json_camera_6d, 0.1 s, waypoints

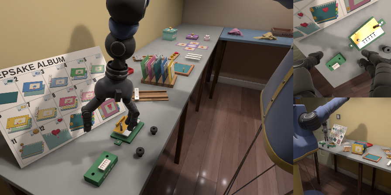R -120 88 600, -21 84 51, 91 -2 41, 113, tips 0 -69 177, 15 67 178, -15 67 178. Base. Camera 509, 1 -84 -54
{"arm": {"position": [-0.120, 0.088, 0.600], "rotation": [-0.350, -0.547, 0.761, 0.914, -0.022, 0.405], "gripper": 0.113, "thumb": [0.000, -0.069, 0.177], "index": [0.015, 0.067, 0.178], "middle": [-0.015, 0.067, 0.178]}, "base": [0.000, 0.000, 0.000]}

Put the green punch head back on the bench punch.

{"arm": {"position": [-0.125, 0.101, 0.579], "rotation": [-0.492, -0.553, 0.672, 0.842, -0.107, 0.529], "gripper": 0.114, "thumb": [0.000, -0.068, 0.177], "index": [0.015, 0.068, 0.179], "middle": [-0.015, 0.067, 0.178]}, "base": [0.001, 0.000, 0.000]}
